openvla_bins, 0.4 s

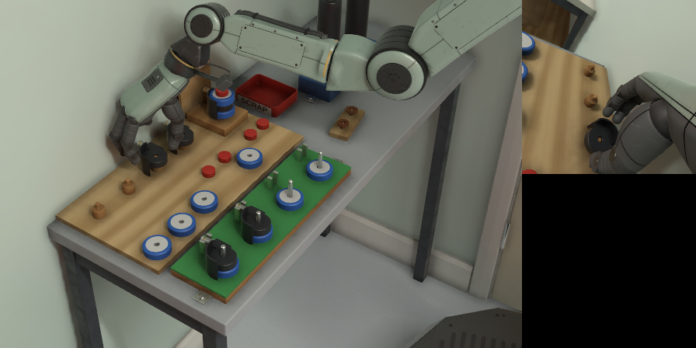R -202 -49 1623, -3 72 69, -90 28 -33, 58, tips 19 18 149, 30 95 150, 8 95 150, -13 48 80. Base. Camera 1071, 0 -77 -64

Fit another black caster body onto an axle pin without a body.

128 137 136 128 128 128 112 128 132 128 128 124 128 128 124 128 128 128 128 128 128 128
